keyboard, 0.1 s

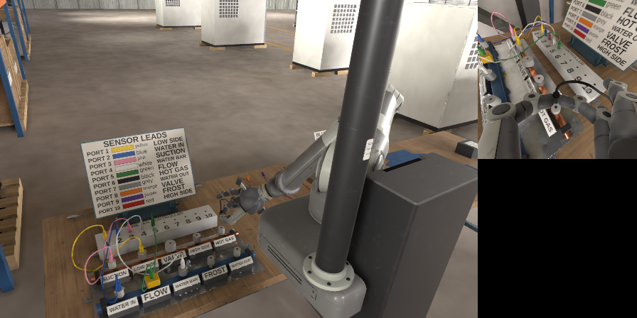R -38 762 1039, -81 58 7, 9 0 100, 6, tips 0 -18 159, 30 93 177, 0 11 162, -30 94 177. Base. Camera 898, 1 45 89, 100 -3 0

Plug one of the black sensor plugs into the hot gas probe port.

> d1 f7 x6
